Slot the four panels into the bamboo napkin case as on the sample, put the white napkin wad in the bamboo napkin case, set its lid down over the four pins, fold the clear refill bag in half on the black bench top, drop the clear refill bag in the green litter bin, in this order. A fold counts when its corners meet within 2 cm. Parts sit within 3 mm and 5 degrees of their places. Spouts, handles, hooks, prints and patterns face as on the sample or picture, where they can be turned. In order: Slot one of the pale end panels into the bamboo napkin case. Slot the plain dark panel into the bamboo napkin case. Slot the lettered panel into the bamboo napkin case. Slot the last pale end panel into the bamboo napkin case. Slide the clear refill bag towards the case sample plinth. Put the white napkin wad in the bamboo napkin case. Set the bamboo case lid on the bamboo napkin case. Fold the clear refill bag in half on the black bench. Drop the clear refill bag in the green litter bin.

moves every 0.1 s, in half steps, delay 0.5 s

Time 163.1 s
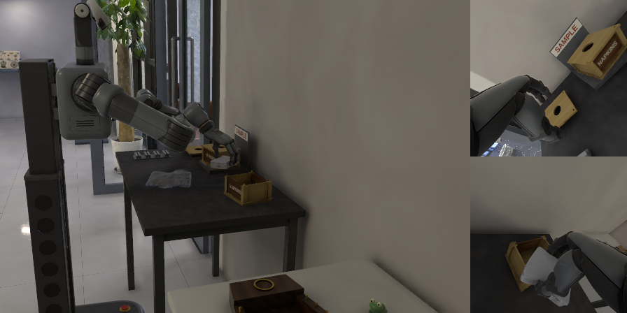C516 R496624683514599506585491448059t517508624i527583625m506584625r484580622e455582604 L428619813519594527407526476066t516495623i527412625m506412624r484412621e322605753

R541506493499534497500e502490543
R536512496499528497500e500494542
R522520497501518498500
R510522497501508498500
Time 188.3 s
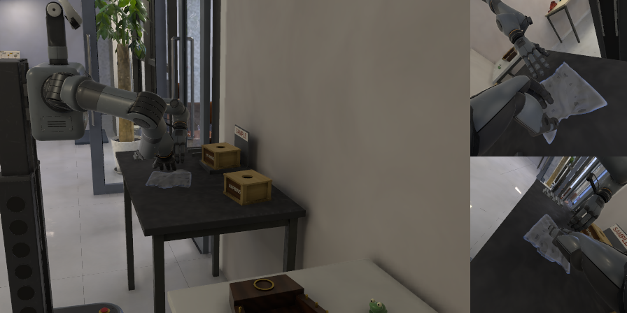C516 R431649686504600503496497600028t558603574i533643596m506653601r478642601e436559582 L436643747500600497495503600030t517476623i526430625m506430624r485430621e352579779

L500524500
L500514500500500500500
hold
R500502500
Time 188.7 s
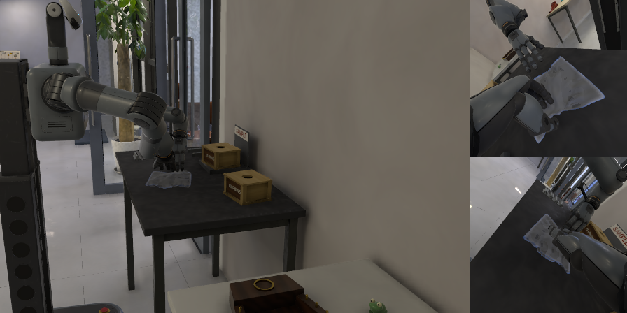C516 R431649686504600503496497600028t558603574i533643596m506653601r478642601e436559582 L436653747501600495495505600030t517476623i526430625m506430624r485430621e353583777

hold
Lt500499500i500502500m500502500r500503500
Lt500496500i500504500m500504500r500506500
L501502498i500504500m500504500
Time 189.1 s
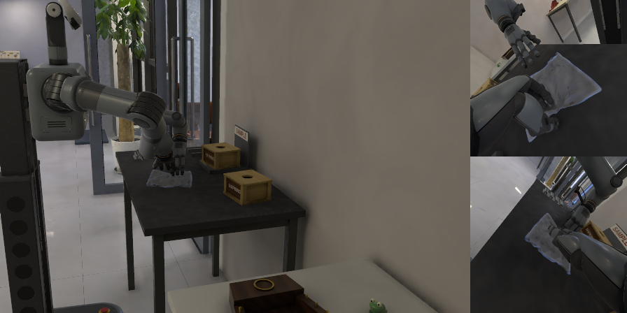C516 R431649686504600503496497600028t558603574i533643596m506653601r478642601e436559582 L436656747500600495494505600029t517476623i526430625m506430624r485430621e354585776

Lt500496500i500505500m500504500r501506500
L499502497t500496500i500505500m500504500r501506500
Lt500496500i500505500m500504500r501506500
Lt500496500i500505500m500504500r501506500
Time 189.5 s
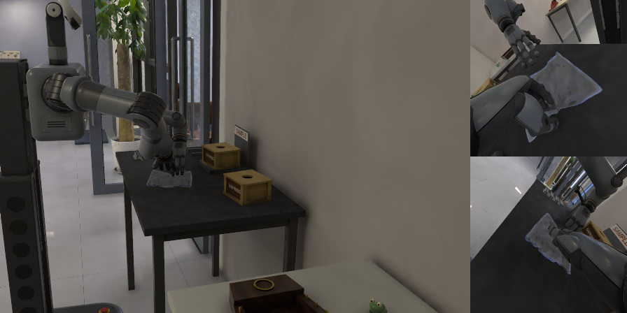C516 R431649686504600503496497600028t558603574i533643596m506653601r478642601e436559582 L436656747500600495494505600028t517476623i526431625m506431624r485431621e354585776

Lt500495500i500505500m500504500r501506500
Lt500495500i500505500m500504500r501506500
Lt500495500i500505500m500505500r501506499
Lt500494500i500505500m500505500r501506499
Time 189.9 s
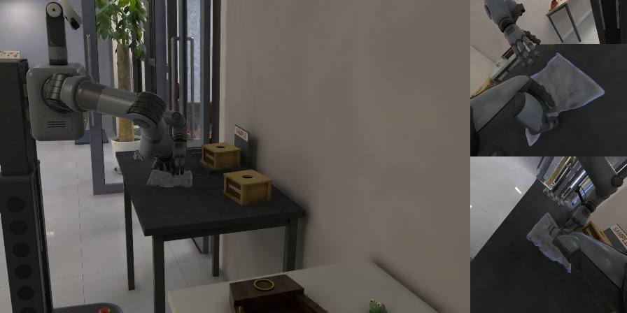C516 R431649686504600503496497600028t558603574i533643596m506653601r478642601e436559582 L436656747500600495494505600019t517473624i525438625m506437624r486440621e354585776

Lt500494500i499505500m500505500r500505500
Lt500494500i499506500m500505500
Lt500493499i499506499m500505500
Lt500493500m500505500
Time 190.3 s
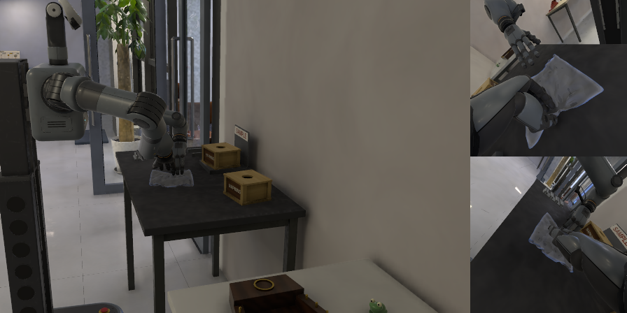C516 R431649686504600503496497600028t558603574i533643596m506653601r478642601e436559582 L435656747500600495494505600010t517469624i524443625m506441624r487446621e353585776

Lt500492499m500505500
Lt501493498i500504499m500502499
Lt502485495i499510497m500505498
Lt503478492i499513495m500507497
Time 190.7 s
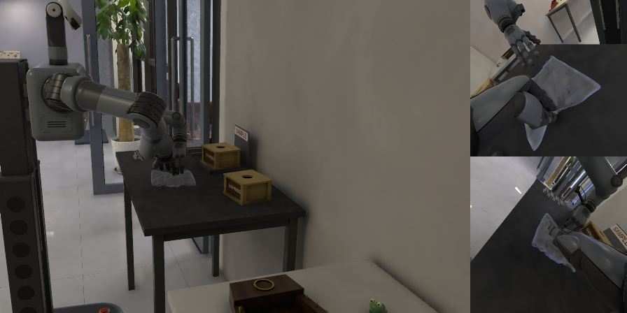C516 R431649686504600503496497600028t558603574i533643596m506653601r478642601e436559582 L435656747500600495494505600000t516464624i524449625m506448625r487452621e353585776

Lt503476491i499514494m500507496
hold
hold
hold
hold
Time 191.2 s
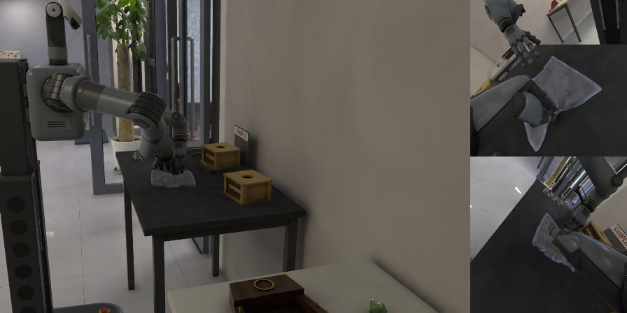C516 R431649686504600503496497600028t558603574i533643596m506653601r478642601e436559582 L435656747500600495494505600000t516463625i524449625m506450625r487452621e353585776

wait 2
L501496498
L501490498
L501482498
L501478496
L499480496
L501484498
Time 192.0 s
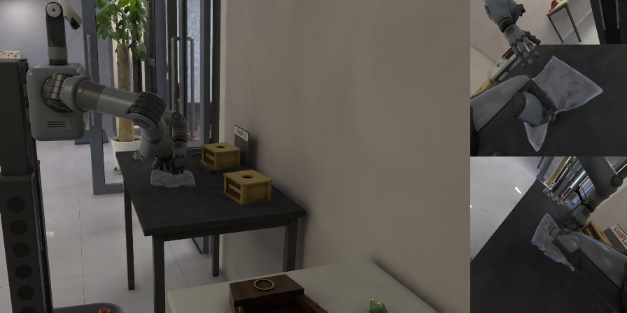C516 R431649686504600503496497600028t558603574i533643596m506653601r478642600e436559582 L435656747500600495494505600000t516463624i524450625m506450625r487452621e353585776

L500492500
hold
hold
hold
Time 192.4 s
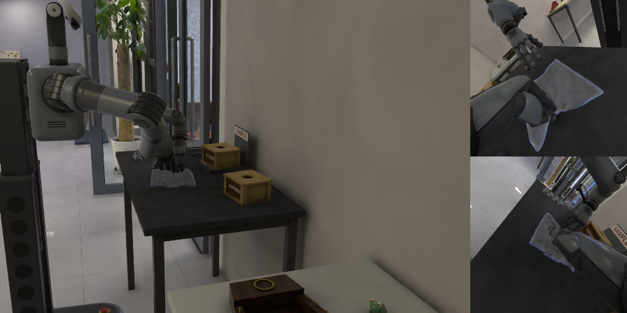C516 R431649686504600503496497600028t558603574i533643596m506653601r478642600e436559582 L436653746500600495494505600000t515463624i524450625m506450625r487452621e353584777

R504508508500496500500 L499492496504496501500
R510518520500492500500 L501484490508492501500
R516532540500486500500 L501486492506494500500
R522546552500482500500 L500490494503496499500
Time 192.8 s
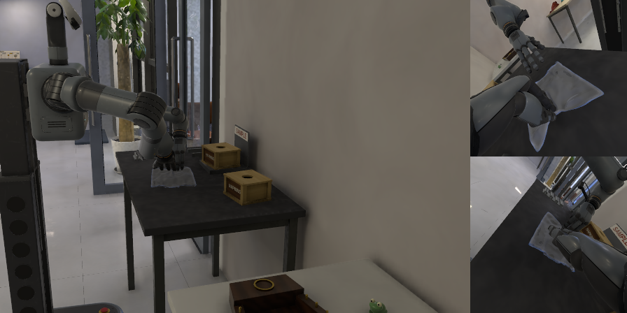C516 R431649686504600503496497600028t558603574i533643596m506653601r478642600e436559582 L436651746500600495494505600000t515463624i524450625m506450625r487452621e353583777

R522550550500484500500 L501492496
R518548540500488500500 L503492497500498500500
R508538524 L501492496
R501526509502498501500 L501488492500498500500
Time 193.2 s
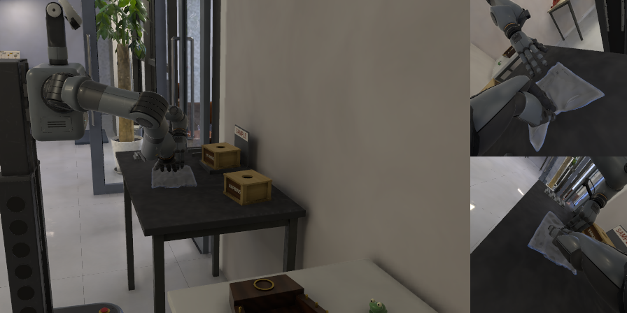C516 R433653690503600503490497599028t558603574i533643596m506653601r478642600e439559589 L436649744500600499491501600000t515463624i524450625m506449625r487452621e352582778

R499514502 L504476478500496500500
L506464464502492501500
Rm500499501 L510464455506490502500
L509474450508490501500
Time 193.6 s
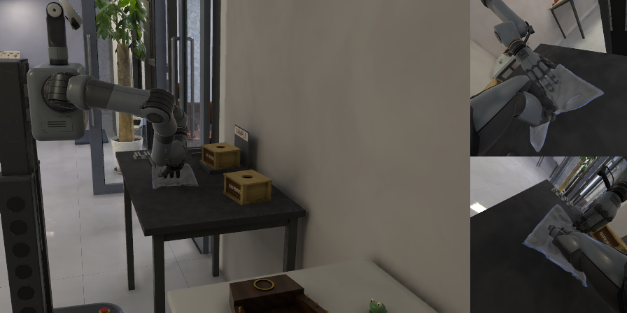C516 R437663699503600503480497598028t558603574i533643596m506653601r478642600e441560605 L436647744500600499489501599000t515463624i524450625m506450625r487452621e351581778

L511484445514492503500
Rm500499502 L511492440522492504500
L511504438528490506500
R501498498m500498502 L512512443528490506500
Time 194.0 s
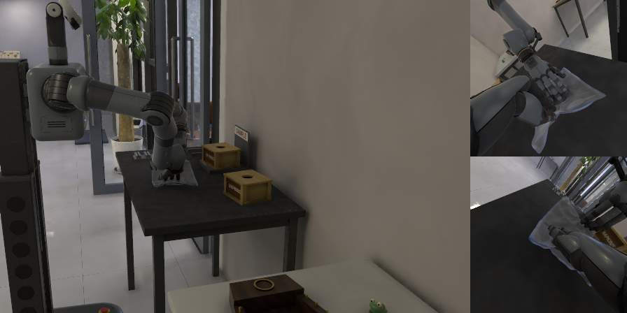C516 R437665700502600505480496598029t558603574i533643596m506654600r478642600e440562605 L437641737500600501484499599000t516463624i524450625m506449625r487452621e352580779

R499490496m500499500 L508508465518494504500
R501480490 L503504486508498501500
R506476466m500500499 L501508490508498501500
R512478436 L503514480514498503500
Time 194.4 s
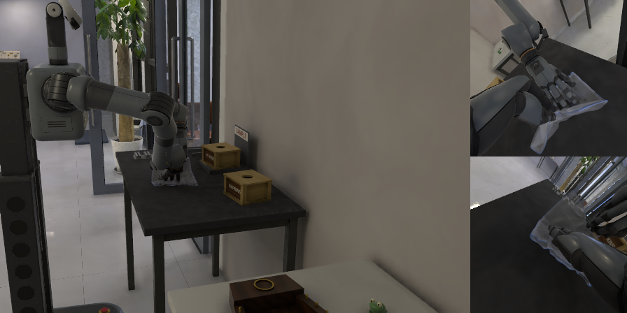C516 R437665700503600505480496598029t558603574i533643596m506654601r478642600e440562605 L440639725496599516478483596000t515463624i524450625m506449625r487452621e359581777

R518480413 L505524468523496508500
R520478401m500501500 L509532463528492510500
R520472401 L509534467527492507500
R519466405498500499500 L504534478526494505500
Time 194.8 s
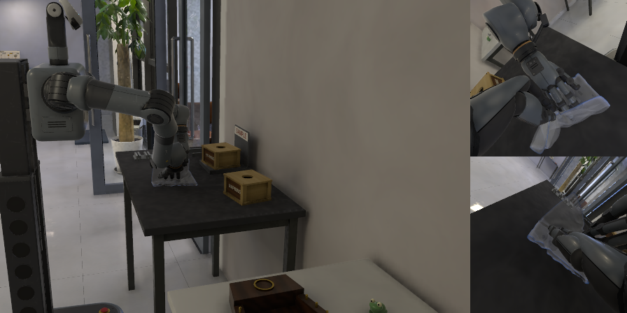C516 R437661696503600504480496598028t558603574i533643596m506653601r478642600e441558602 L441641720493596526475473593000t515463624i524450625m506449625r487452621e364582774

R516466414 L501534485523496506500
R512470424 L501532490520496505500
R511478445 L503522492514496503500
R508488465 L501512496
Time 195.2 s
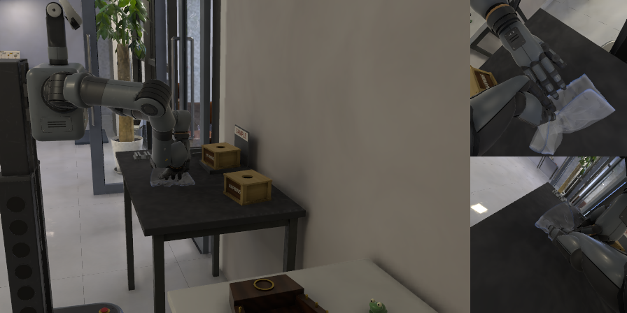C516 R441656676503600505480496598029t558603574i533643596m506653601r478642600e439547587 L442647714486589543473455585000t515462624i524450625m506449625r487452621e374586767

R503496484 L500502500502500501500
hold
L500500500
R500500500
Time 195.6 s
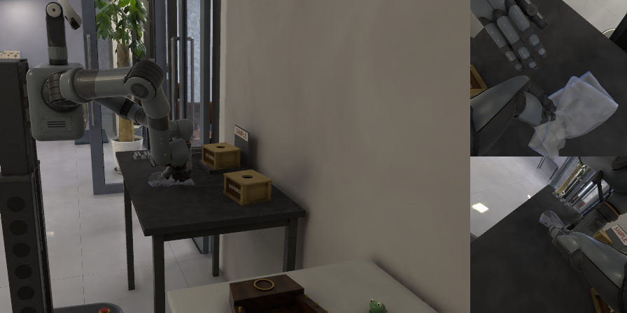C516 R444649660504600505481496598028t558603574i533643596m506653601r478642600e435534580 L443653712480581555472442576000t515462624i524450625m506449625r487452621e381588761

hold
hold
hold
R497500501
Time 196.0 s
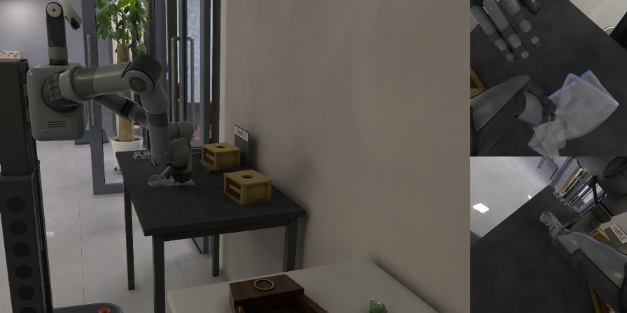C516 R445649658503600504480496598028t558603574i533643596m506653601r478642600e434532580 L443654712480581556472441576000t515462624i524450625m506449625r487452621e381589761

R492504506500498500500
R485512512500496500500
R471522522500494500500
R458530534500492500500
R449536543500492500500
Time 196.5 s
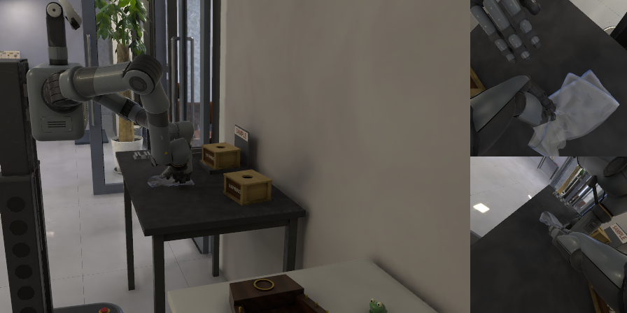C516 R445649658503600504480497598028t558603574i533643596m506653601r478642600e435532580 L443654712480581555472441576000t515462624i524450625m506449625r487452621e381589760

R447538547500492500500
R457528549502494501500
R468518548
R480518539
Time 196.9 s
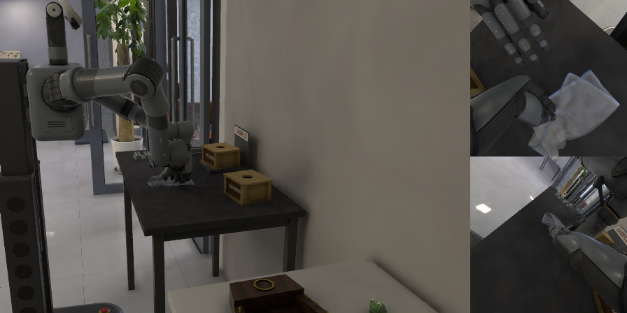C516 R440652661503600504477497597028t558603574i533643596m506653601r478642600e436539581 L443654712480581555472441576000t515462624i524450625m506449625r487452621e381589760

R487522529
R492522516
R497518508r500503497
R499510502 L496500499500504500500
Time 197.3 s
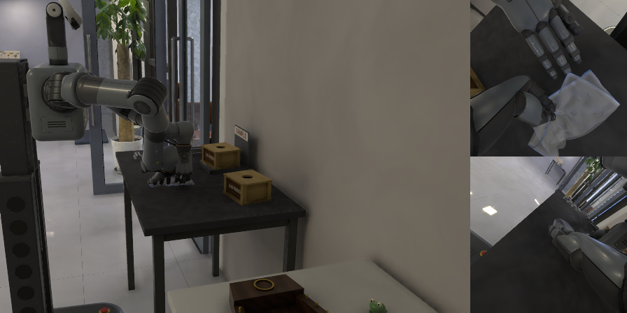C516 R431659670502600504472497596028t558603574i533643596m506653601r478642600e437550582 L443654712480581555472441576000t515462624i524450625m506449625r487452621e381589760

L494500498500508500500
Rm500499501r500501498 L492500497502510501500
Rr500500499 L493498495502512501500
Rm500498501r500499501 L493498495500512500500
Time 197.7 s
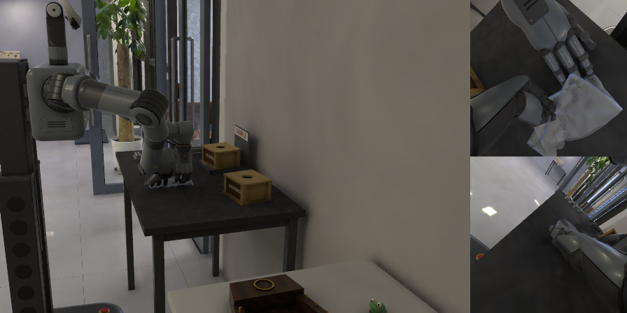C516 R427664677502600504472497596028t558603574i533643596m506653601r478643599e438559586 L443654712480581555472441576000t515462624i524450625m506449625r487452621e381589760

Rm500498502r500499501 L494500498502512501500
L492500497502512501500
L493500495502512501500
L493500495502512501500
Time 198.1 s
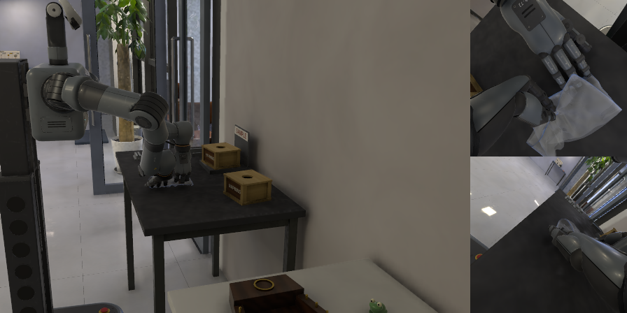C516 R428665677502600505472496596029t558603574i533643596m506654600r478645596e437560585 L442654711483580557477440577000t515462624i524450625m506449625r487452621e381588761

L493500495502512501500
L492500497500512500500
Rm500498502 L492500497500512500500
L492500497502512501500
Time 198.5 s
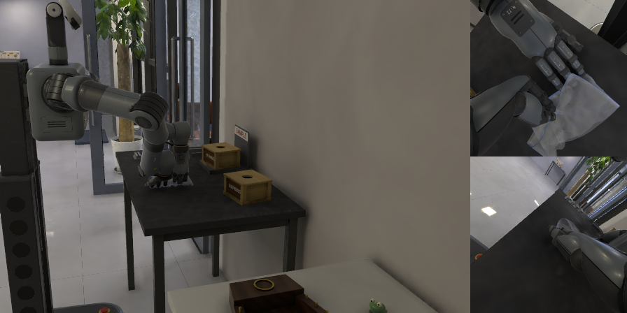C516 R428665677502600505472496596028t558603574i533643596m506653601r478644597e437560585 L440653710489580559484440578000t515462624i524450625m506449625r487452621e381588761

L494500498502510501500
hold
hold
hold
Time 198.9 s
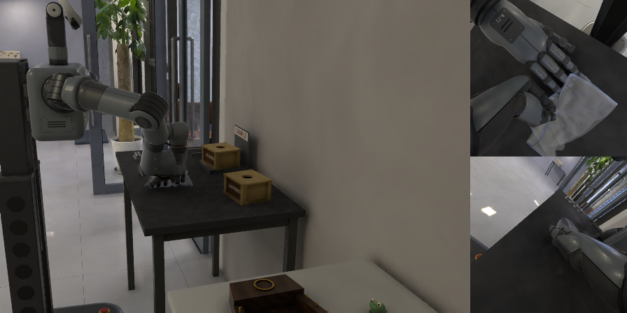C516 R428665677502600505472496596028t558603574i533643596m506653601r478644597e437560585 L439654710494579561492439579000t515462624i524450625m506449625r487452621e381588761

hold
R499500497
R498492493m500498503
R497484484498502499500
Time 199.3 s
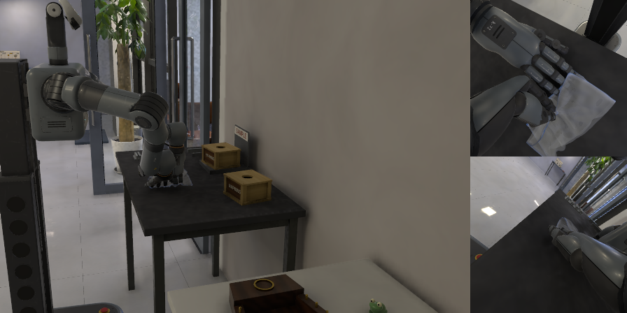C516 R428665677502600505472496596028t558603574i533643596m506653601r478644597e437560585 L438654709497579562496438579000t515462624i524450625m506449625r487452621e381588761

R491480467498508499500m500500501
R483478452500514500500m500501498
R482464455500516500500
R485448471500514500500
R485442501500508500500m500501499
R482450526500504500500
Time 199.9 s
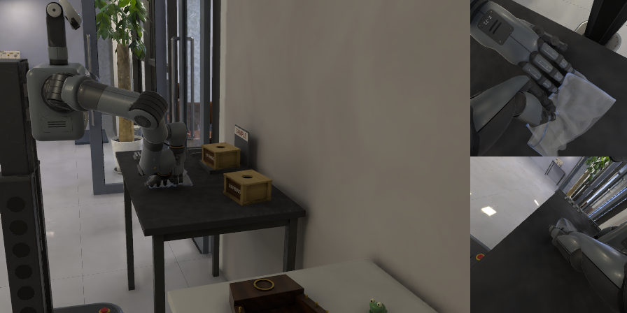C516 R427663676502600504473496596028t558603574i533643596m506651603r478644597e437558583 L438654709497579561496438579000t515462624i524450625m506449625r487452621e381588761

R483474547500502500500
R485500554
R489522536
R495536515
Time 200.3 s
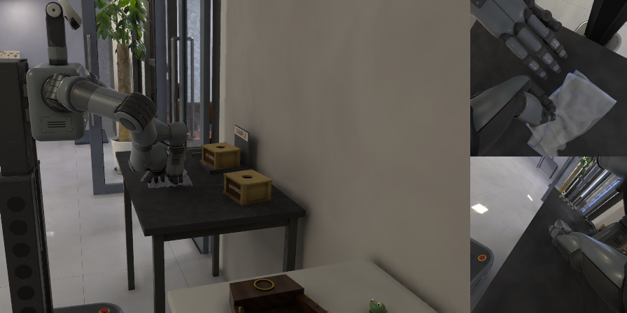C516 R424655667503600504483496598028t558603574i533643596m506652602r478644597e430557569 L438653709497579562496438579000t515462624i524450625m506449625r487452621e381588761

R497542501
R496540499
R497536497
R499532497
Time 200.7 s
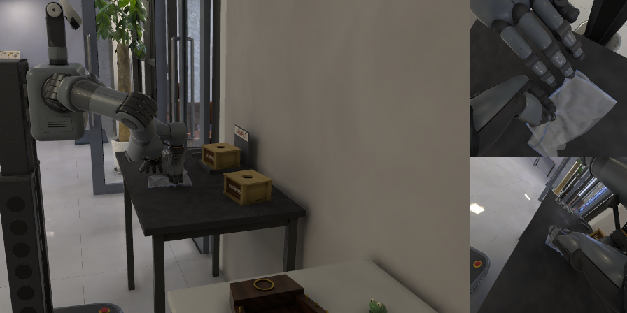C516 R420649675503600504485497599028t558603574i533643596m506653601r478644597e432559572 L438654709497579561496438579000t515462624i524450625m506449625r487452621e381588761

R499526497
R498520499
R498512499
hold
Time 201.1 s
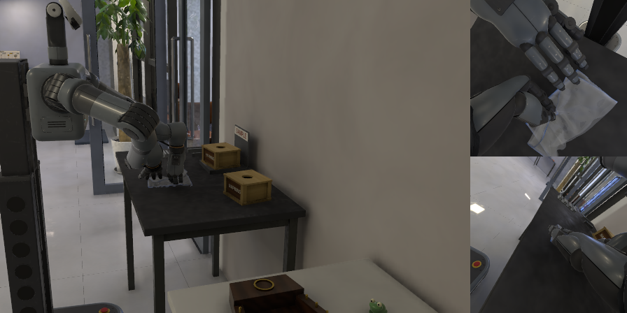C516 R419657677503600504485497599028t558603574i533643596m506653601r478644597e432567574 L438654709497579561496438579000t515462624i524450625m506449625r487452621e381588761

R500500500
hold
hold
L500504500
